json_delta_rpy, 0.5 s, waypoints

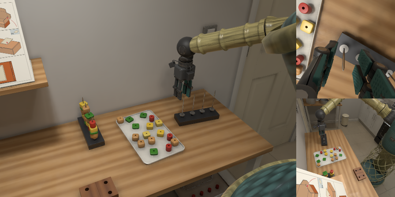R 842 -404 159, 1 0 -100, 0 -100 0, 38. Base. Camera 30 260 814, 72 -42 -55, -50 -86 1

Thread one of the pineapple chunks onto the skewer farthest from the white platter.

{"arm": {"position": {"x": -15.0, "y": 89.3, "z": 18.2}, "rotation": {"roll": 0.0, "pitch": -10.2, "yaw": -4.5}}, "base": {"forward": 0.4, "left": 0.0, "turn_left": 0.0}}
